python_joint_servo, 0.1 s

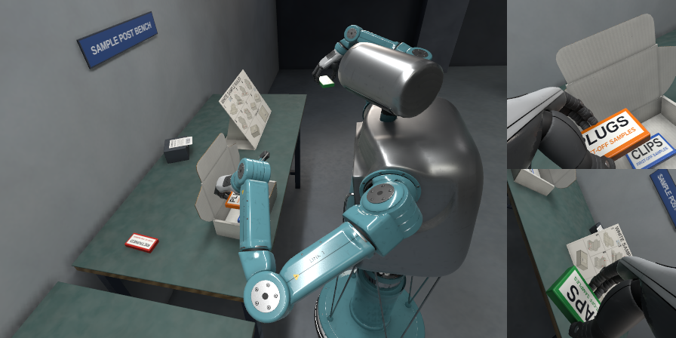R joints 85 118 -61 91 118 -72 -56, 309 -640 1083, 11 -23 -97, 90 44 0, 49, tips 16 16 124, 21 80 125, 5 80 125. L joints 68 41 -49 126 50 -87 75, 496 106 993, 0 -37 -93, -100 0 0, 50, tips 15 -10 125, 21 -75 126, 5 -76 125. Torso joints 256. Base. Camera 183 702 1604, 30 -73 -61, -95 -30 -10
right.servo_j([1.483, 2.064, -1.069, 1.588, 2.063, -1.252, -0.983])
right.gripper.move(0.049)
right.move_thumb(0.016, 0.016, 0.124)
right.move_index(0.021, 0.080, 0.125)
right.move_middle(0.005, 0.080, 0.125)
left.servo_j([1.186, 0.723, -0.862, 2.205, 0.879, -1.517, 1.307])
left.gripper.move(0.050)
left.move_thumb(0.015, -0.010, 0.125)
left.move_index(0.021, -0.075, 0.126)
left.move_middle(0.005, -0.076, 0.125)
torso.move(0.256)
base.move(0.000, 0.000, 0.000)

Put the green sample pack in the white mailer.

right.servo_j([1.483, 2.064, -1.069, 1.585, 2.064, -1.253, -0.985])
right.gripper.move(0.035)
right.move_thumb(0.016, 0.037, 0.120)
right.move_index(0.021, 0.069, 0.124)
right.move_middle(0.005, 0.070, 0.123)
left.servo_j([1.187, 0.722, -0.862, 2.207, 0.878, -1.519, 1.309])
left.gripper.move(0.035)
left.move_thumb(0.016, -0.029, 0.123)
left.move_index(0.020, -0.063, 0.124)
left.move_middle(0.005, -0.071, 0.124)
base.move(0.006, 0.010, -0.013)
